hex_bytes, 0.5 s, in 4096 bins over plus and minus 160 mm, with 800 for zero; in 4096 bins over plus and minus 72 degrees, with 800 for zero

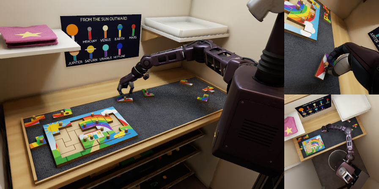R -47 520 911, 0 100 0, -100 0 -6, 20, tips 13 23 104, 20 56 105, 6 56 105, -8 34 55, -18 33 50. Base. Camera 572, 3 49 87, 100 -7 0

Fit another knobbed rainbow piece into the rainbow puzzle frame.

7FA80B8BE800800800E037FE8468007F97C08037FA7B27FA80080080E7FD80180C800800800
